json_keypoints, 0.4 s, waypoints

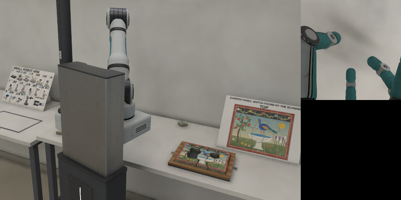R 372 305 75, 0 -1 -100, 11 99 -1, 60, tips 0 -38 147, 113 -37 129, 22 30 147, -23 31 146, -113 -37 129. Base. Camera -769 -754 746, 77 54 -33, 59 -80 5
{"arm": {"points": [371.2, 306.2, 195.3, 367.3, 265.3, 75.7, 375.9, 344.7, 74.9], "thumb": [0.0, -38.0, 146.7], "index": [112.6, -36.7, 129.3], "middle": [22.0, 30.3, 146.5], "ring": [-22.6, 31.0, 146.3], "little": [-113.0, -37.0, 129.0]}, "base": [0.0, 0.0, 0.000]}

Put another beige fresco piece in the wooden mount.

{"arm": {"points": [365.9, 452.8, 192.4, 360.5, 413.3, 72.3, 371.6, 492.6, 72.5], "thumb": [0.0, -37.6, 146.8], "index": [113.5, -36.8, 128.2], "middle": [22.1, 30.6, 146.6], "ring": [-22.0, 30.8, 146.5], "little": [-113.0, -37.1, 129.1]}, "base": [0.0, -0.1, 0.000]}
